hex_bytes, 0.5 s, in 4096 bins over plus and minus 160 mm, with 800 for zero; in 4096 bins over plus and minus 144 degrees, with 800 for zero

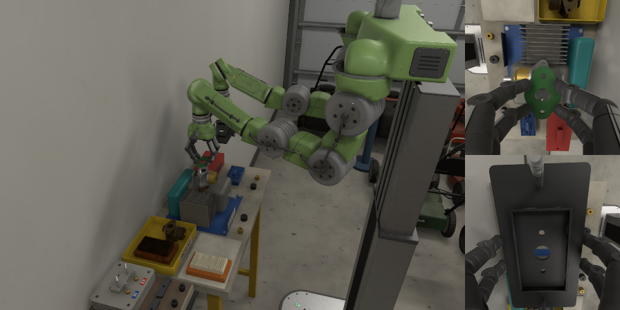R -43 675 1330, 0 100 0, 97 0 -26, 96, tips 19 -56 147, 18 56 147, -18 56 147, -18 -56 147. L -104 675 1101, 0 100 -1, -96 0 27, 27, tips 19 20 146, 18 -22 146, -18 -23 146, -18 23 147. Base. Camera 1771, 0 51 86, 100 0 0

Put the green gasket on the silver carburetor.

7F78017FE8008008005AE800800800800800800800800800800800800809808812800800800E84800800800800800800800800800800800800800800800
